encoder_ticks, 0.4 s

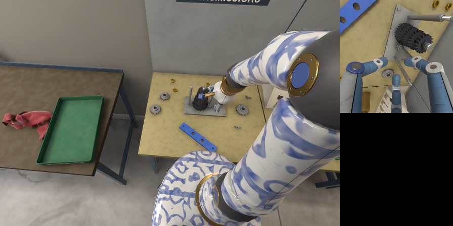R joints -7 6 -7 136 4 18 7, 442 3 866, 34 1 -94, 93 -18 33, 38, tips 0 -28 146, 23 13 146, -23 13 146. Torso joints 445. Base. Camera 7 159 1453, 50 6 -86, 12 -99 0
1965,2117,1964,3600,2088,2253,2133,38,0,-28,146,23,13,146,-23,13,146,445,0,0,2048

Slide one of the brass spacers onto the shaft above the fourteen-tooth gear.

2125,2131,1971,3697,2156,2173,1918,39,0,-27,146,24,14,146,-24,14,146,445,0,0,2048
